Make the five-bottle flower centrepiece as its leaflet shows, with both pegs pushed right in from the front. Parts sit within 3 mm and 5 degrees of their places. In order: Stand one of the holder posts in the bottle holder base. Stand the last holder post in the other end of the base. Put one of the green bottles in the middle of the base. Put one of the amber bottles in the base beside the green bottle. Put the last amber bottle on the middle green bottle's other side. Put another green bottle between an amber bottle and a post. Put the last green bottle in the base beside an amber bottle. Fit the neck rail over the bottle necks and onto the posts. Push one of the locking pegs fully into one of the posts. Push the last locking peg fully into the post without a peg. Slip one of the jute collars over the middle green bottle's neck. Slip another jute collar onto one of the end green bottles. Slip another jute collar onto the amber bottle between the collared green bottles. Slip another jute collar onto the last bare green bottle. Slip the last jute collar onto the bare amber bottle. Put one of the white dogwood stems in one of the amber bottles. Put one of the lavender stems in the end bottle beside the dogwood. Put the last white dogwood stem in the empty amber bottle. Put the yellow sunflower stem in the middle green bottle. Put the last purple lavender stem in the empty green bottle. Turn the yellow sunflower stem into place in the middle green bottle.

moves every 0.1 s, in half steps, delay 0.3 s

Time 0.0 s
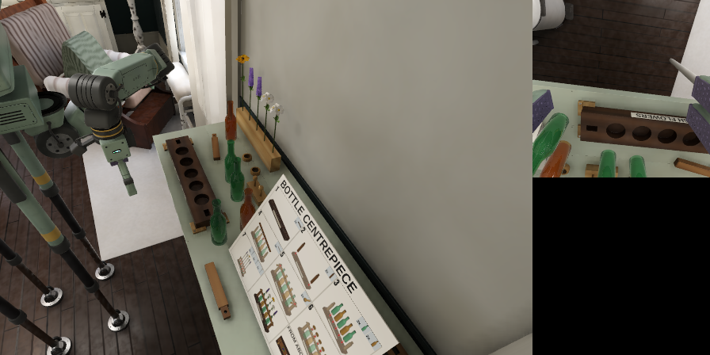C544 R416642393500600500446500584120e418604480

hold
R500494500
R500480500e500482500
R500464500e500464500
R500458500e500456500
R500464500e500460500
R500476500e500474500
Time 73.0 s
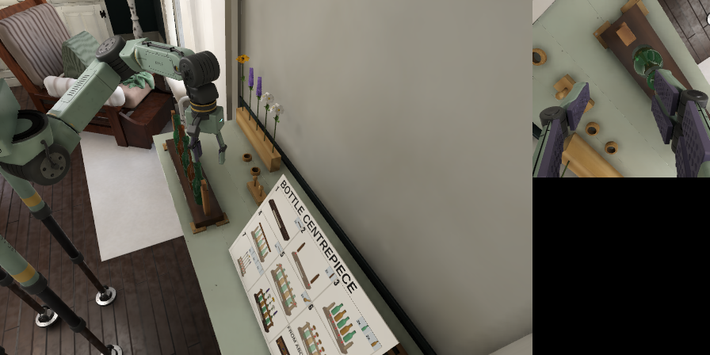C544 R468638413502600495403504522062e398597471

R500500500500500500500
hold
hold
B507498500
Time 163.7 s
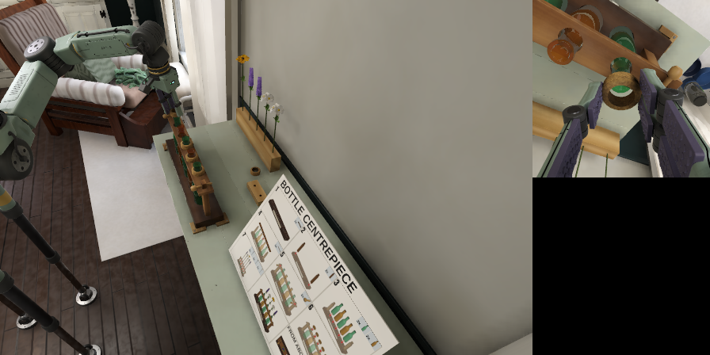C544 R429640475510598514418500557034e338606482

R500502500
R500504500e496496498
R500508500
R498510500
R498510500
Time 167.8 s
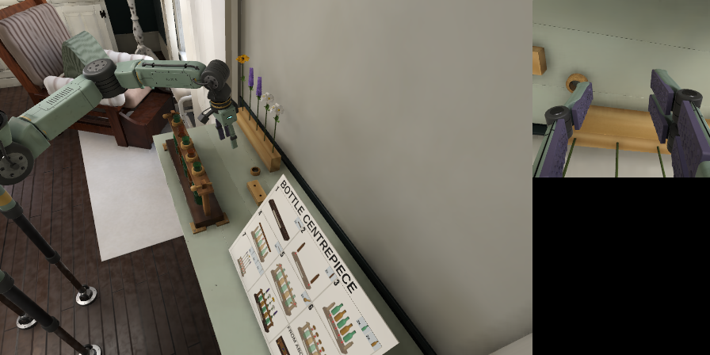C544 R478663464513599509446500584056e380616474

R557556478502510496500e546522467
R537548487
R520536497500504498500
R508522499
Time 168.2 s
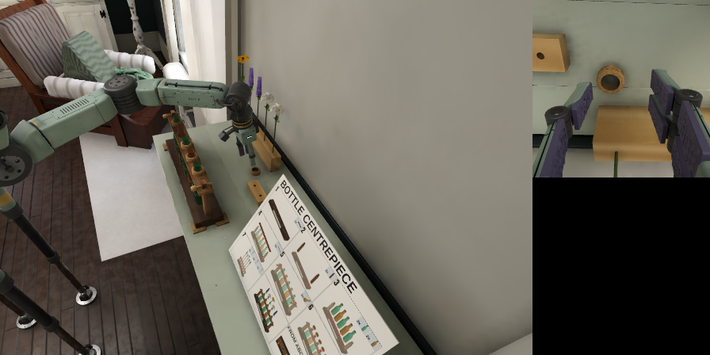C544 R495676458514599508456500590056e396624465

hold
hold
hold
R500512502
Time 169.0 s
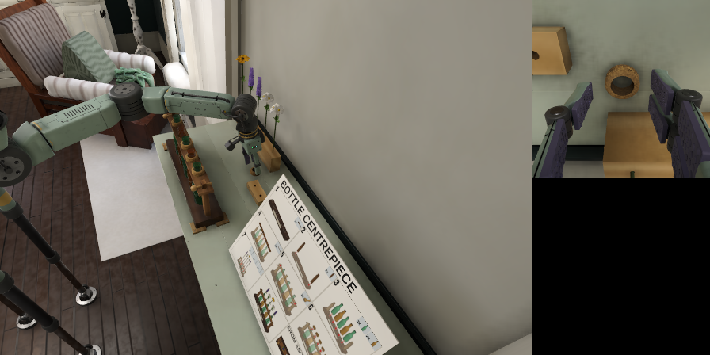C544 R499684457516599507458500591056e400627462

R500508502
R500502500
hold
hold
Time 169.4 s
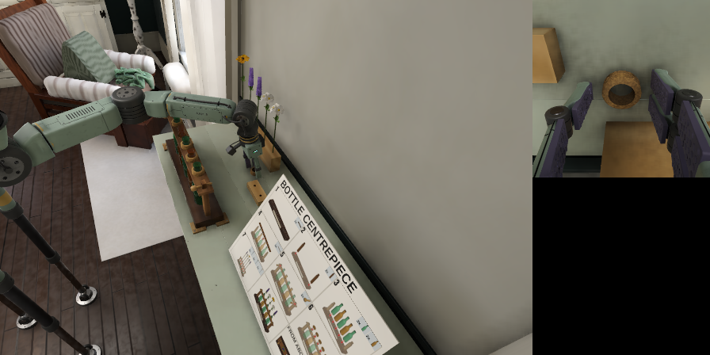C544 R500688457515599507458500591056e400630461

hold
hold
hold
hold
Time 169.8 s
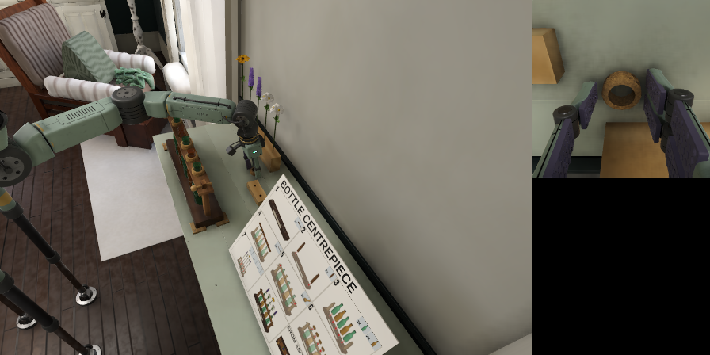C544 R500688457516599507458500591042e400631461

R496480500500498500500
R490458503500496500500
R470436506500492500490e473462520
R448428508500490500500
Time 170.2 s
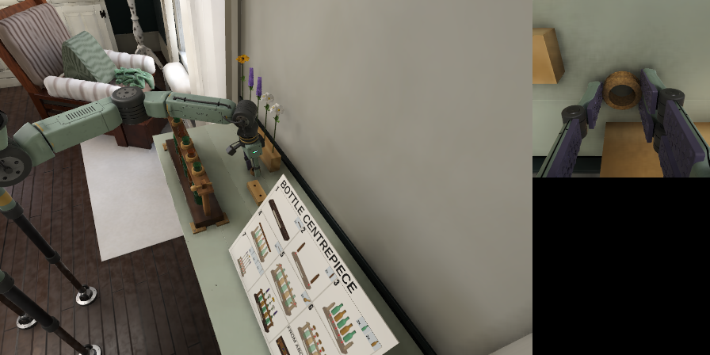C544 R500688457515599507458500591035e400631461

R431422513500486500500
R423422513498482502500
R421426513498478502500e436456534
R421426513498478502500e438454528
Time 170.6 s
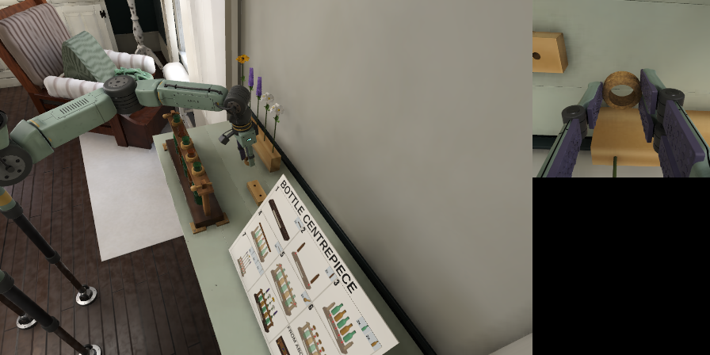C544 R492674459516598509453500588035e395624465

R421426513500478502500e438458524
R419426514500476502500e439458520
R419428514498476502500e439458516
R419430512498478502500e439460512
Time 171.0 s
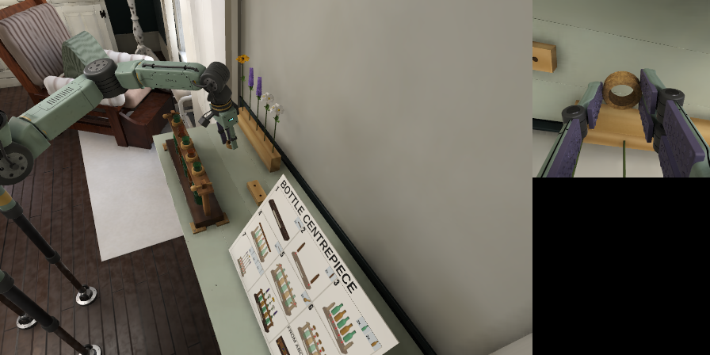C544 R475658462515598511440500580035e381615473

R416432508498478502500e437462510
R416438502500480502500e436466508
R423456495500484502500e442472506
R431476487500488502500
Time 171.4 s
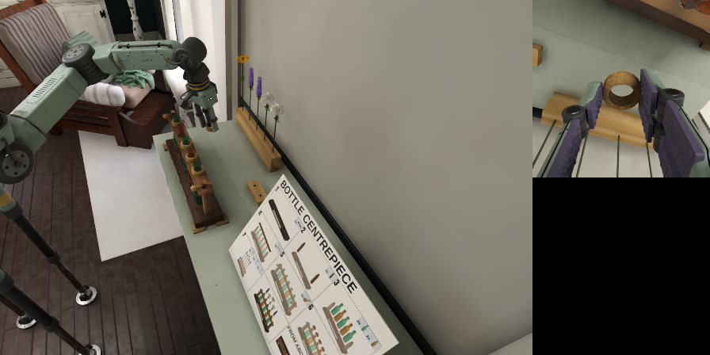C544 R458643464513598513427501569035e367607477

R438494480498490502500
R444510478498492502500
R465524484
R483528493500498500500
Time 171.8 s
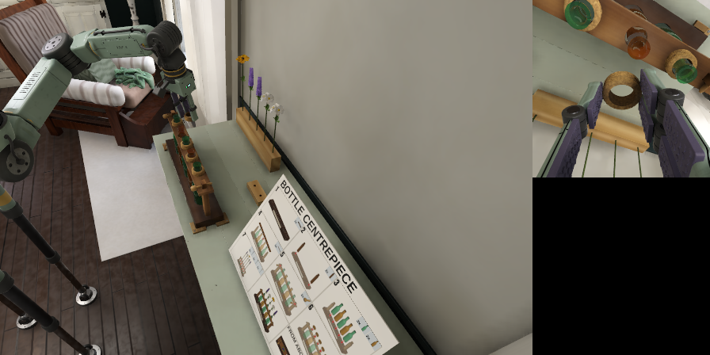C544 R443635463511598515420500560035e354601479

R496520498
hold
hold
hold
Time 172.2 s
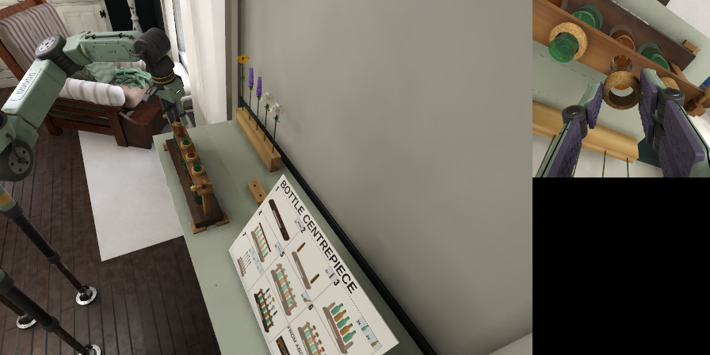C544 R436640460510598515418500558035e348603481

R500502498
R500504498
R500506498
R500508498
R500510500
R500512500
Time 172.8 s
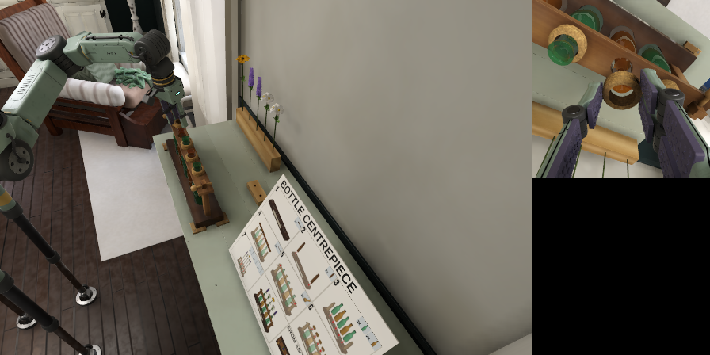C544 R436640460510598515418500558035e348604481

R500512500e498500500
R500512500e498500500
R500512500e498502500
R500512500
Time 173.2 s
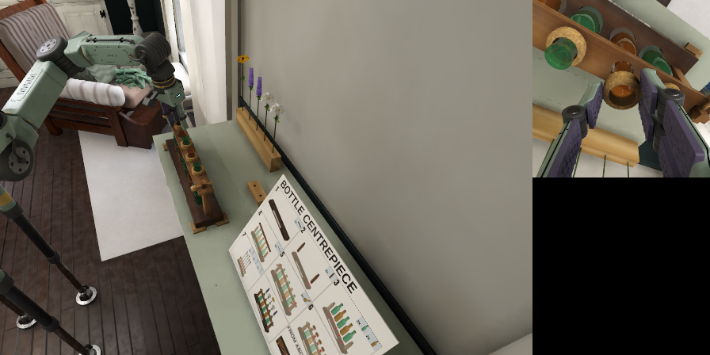C544 R436643459510598514418500558035e348605481

R500512500
R500512500
R500512500
R500510500
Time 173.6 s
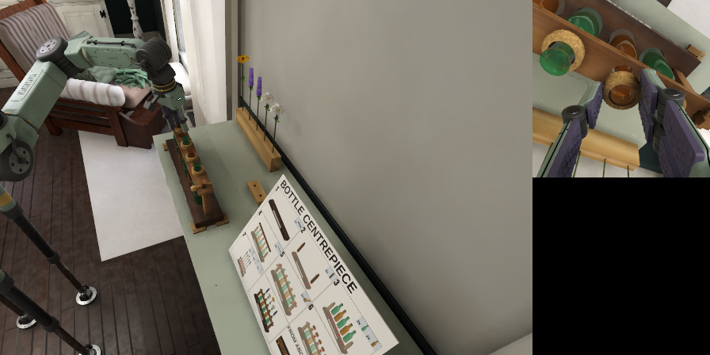C544 R436645459510598515418500558035e347605481

R500512500
R500512500
R500512502500500500515
R500508502
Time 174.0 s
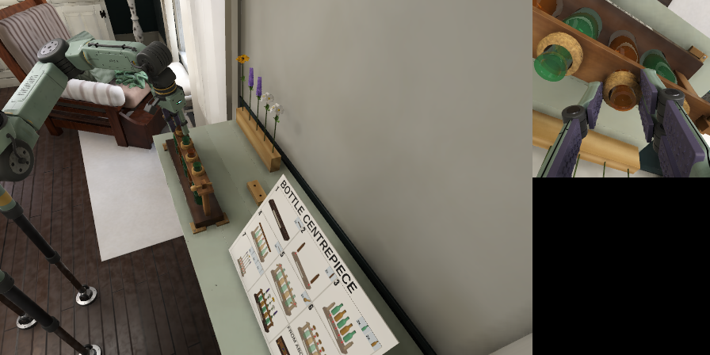C544 R436647459510598515418500558035e347606482

R500506500
hold
hold
hold
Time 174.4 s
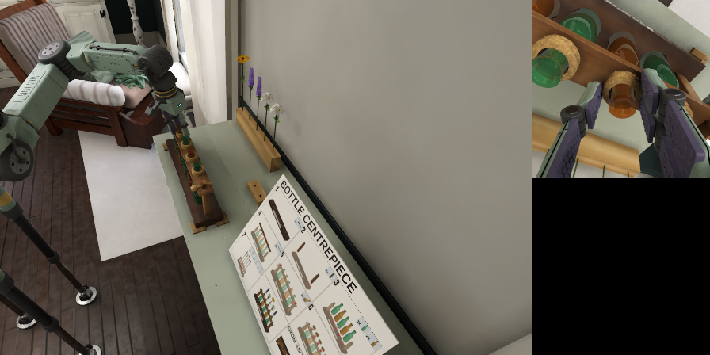C544 R436650460510598515418500558040e347608482

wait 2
R498480498
R496460494
R499446492502504502500
R507448491506514502518e513468487
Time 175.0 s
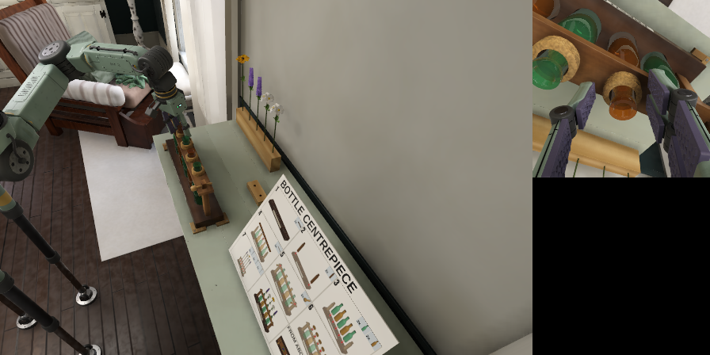C544 R436650459510598515418500558050e347608482

R532460492512530503500e531468484
R553470490520544505500
R570482491526556506500
R574490491533566510500
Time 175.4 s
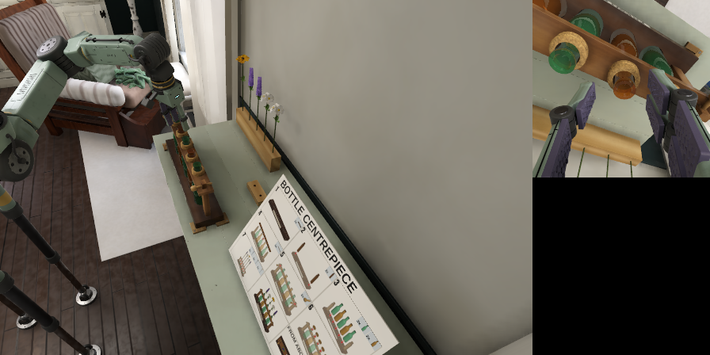C544 R436640458511598516421498561050e349603481

R570494493535568514500e558480474
R566494495535568516500e552478472
R562494496537568519500e548480471
R560496496538566521500e546482471
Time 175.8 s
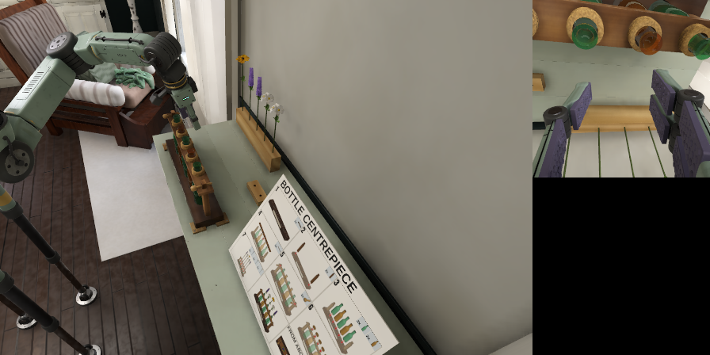C544 R448636457514596526445485582058e361599476

R558496496540564523500e544482469
R556496496540562527500e548498475
R556496496540560529500e553512476
R556496496540558533500
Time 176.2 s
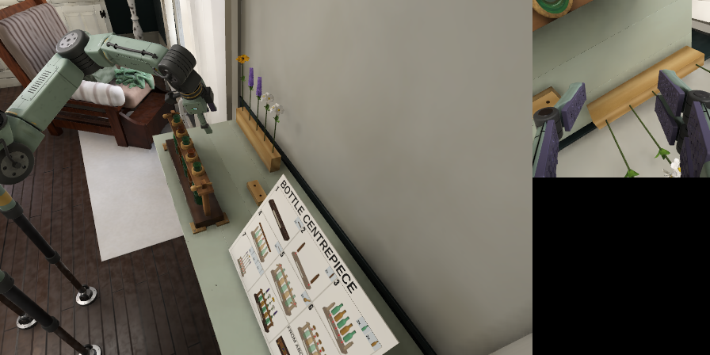C544 R463635455519588544499455589068e372594470

R554498494543554535500
R556494494543554537500e546504469
R558494496543552539500e546508469
R560498496545550543500
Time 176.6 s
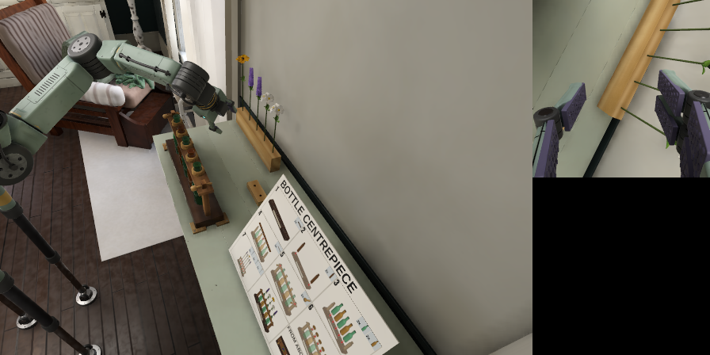C544 R475634454523578559546438564068e383595464

R560496494545546543500e547508461
R564494494545544547500e549514459
R570494495545542549500
R574494495545538549500
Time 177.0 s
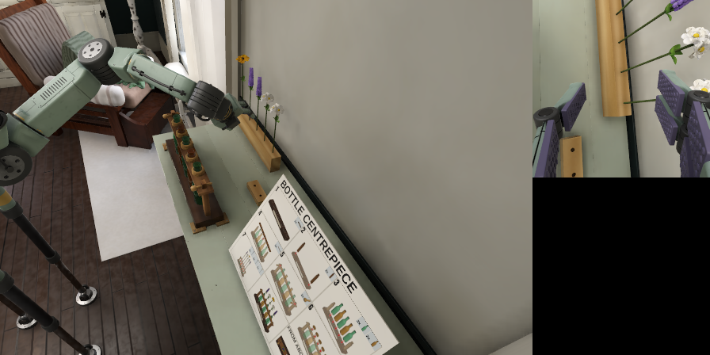C544 R487633454527565572580444521068e393595456

R572494499539532543500
R567496507533526538500
R545498519522516523500
R528498524513508511500e514524495
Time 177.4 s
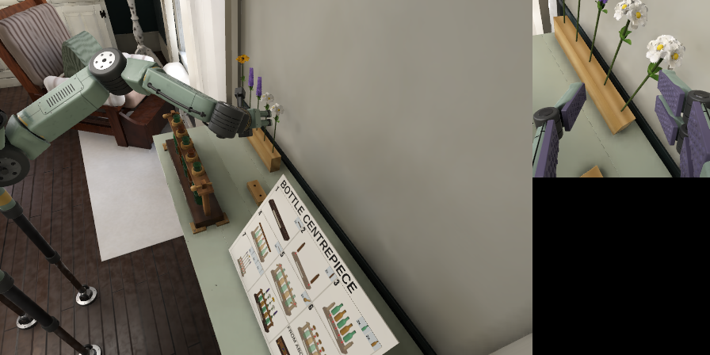C544 R499631452529552581594471484068e404597446

R511500517506504504500e505520508
R505502508
hold
hold
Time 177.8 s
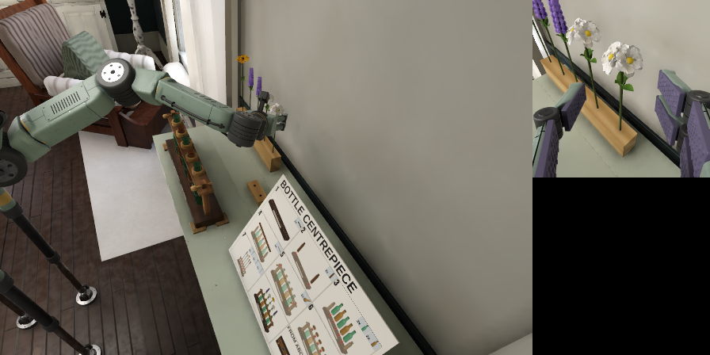C544 R511630455531541586594499467068e410600439

R508502524
R515502545
R518502555
R515500547
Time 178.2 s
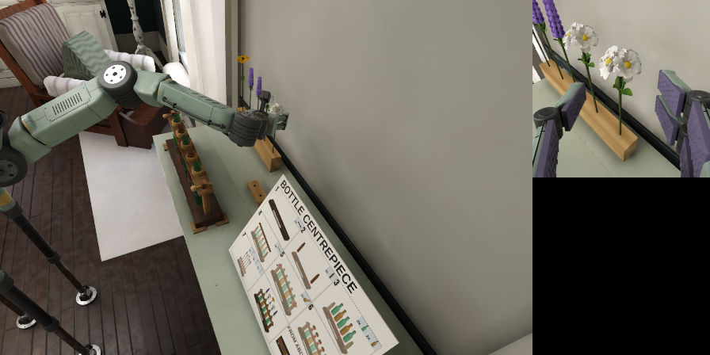C544 R512630456531540586594500466068e410601440

R512500535
R508500524500500500464
R505500514
R503498508
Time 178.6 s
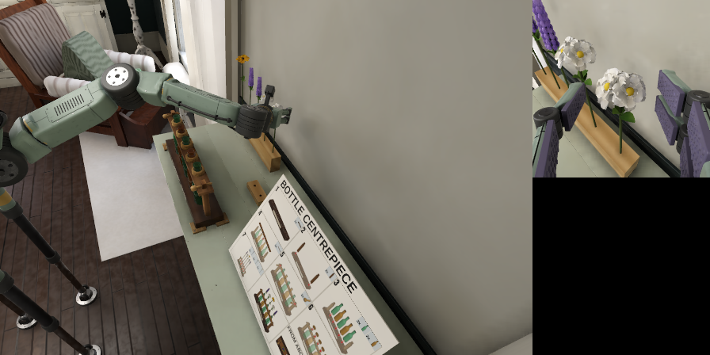C544 R515631466531541586594500466068e410604441

hold
hold
hold
hold
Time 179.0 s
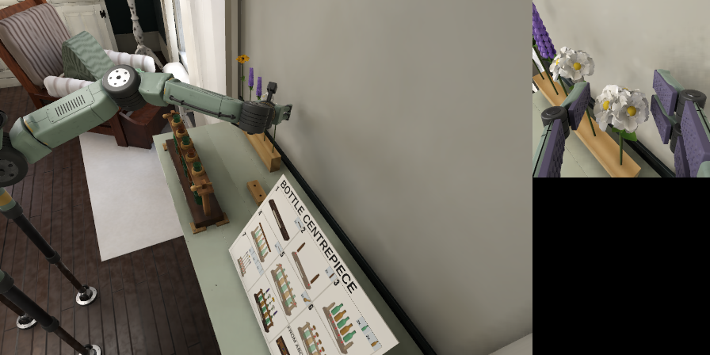C544 R516631470531541586594500466056e410605441

hold
hold
R500480500
R500456500
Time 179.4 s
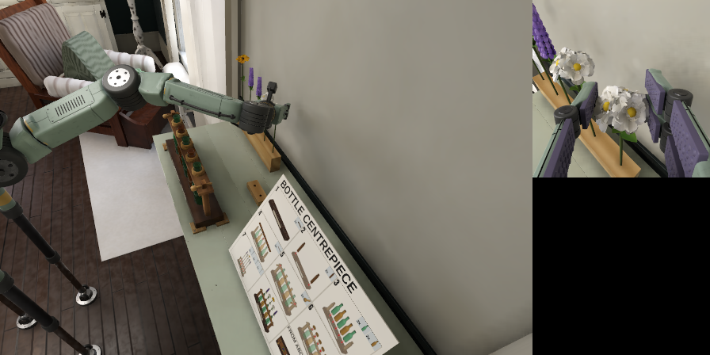C544 R516631470531541586594500466045e410605441

R500438500
R500436500e499486490
R500434498500502500500e497486492
R495436492500506500500e492486503
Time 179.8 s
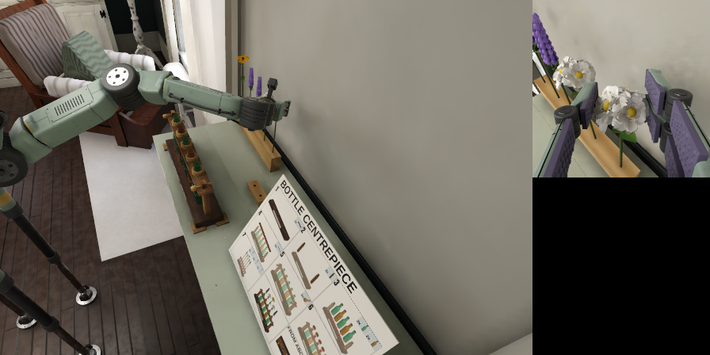C544 R516626470531541586594500466045e410603440

R486434475500514500500e479486521
R477438455498524500500e467490542
R468438438496536502500e456496559
R459436425496544502500e450502566
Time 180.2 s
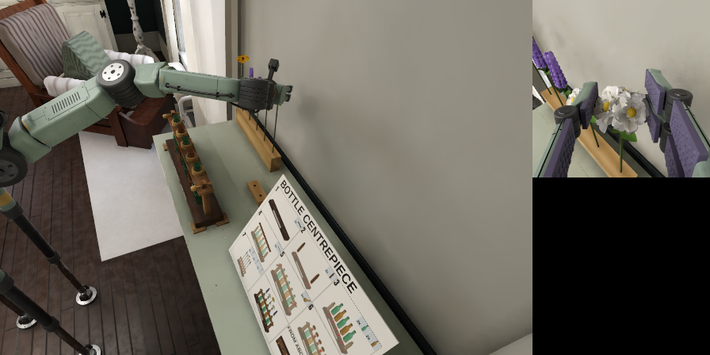C544 R516613469533541585593500464045e409600439

R456436421498550500500e450506564
R456438419500552500500e450500554
R456440417500552500500
R456442419502548498500
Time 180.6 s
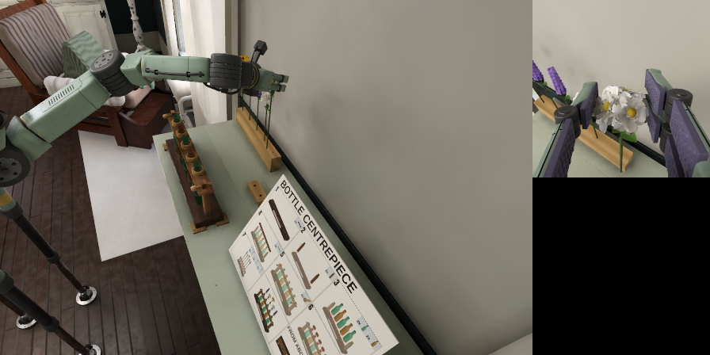C544 R509599456552543574582500442045e400598451

R463448428502538498500e483512521
R470458440502528498500e501518510
R479472455500518498500
R486480469500510500500
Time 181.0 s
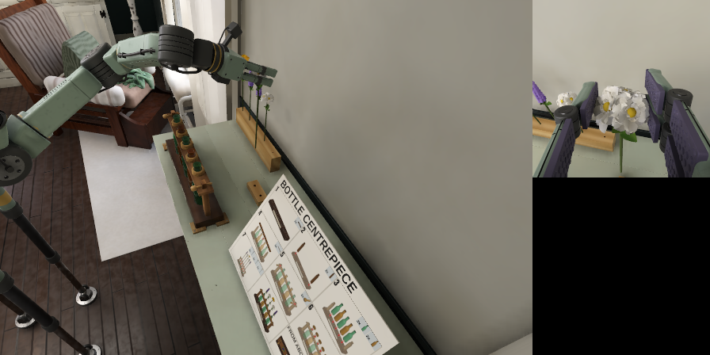C544 R500586439575542551556500417045e390598460

R491488485
R498496494500502500500
hold
hold
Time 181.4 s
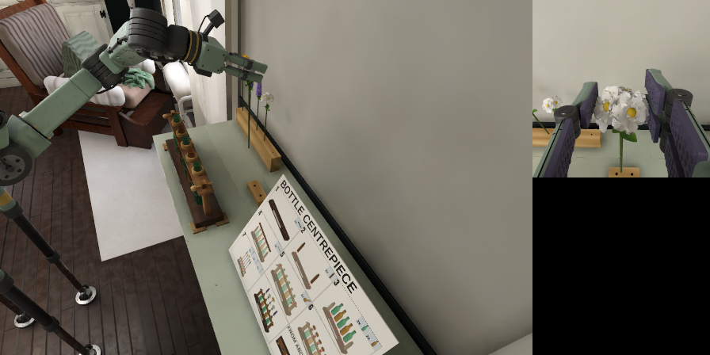C544 R495579429582541539543500410045e390599461

hold
B495505500
B485514500
B475524500
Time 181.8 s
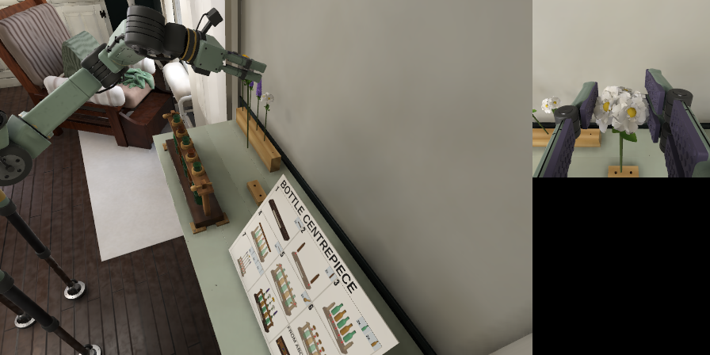C544 R494578429583541539542500409045e390599461

B467531500
B464534501
B465532501
B470528500
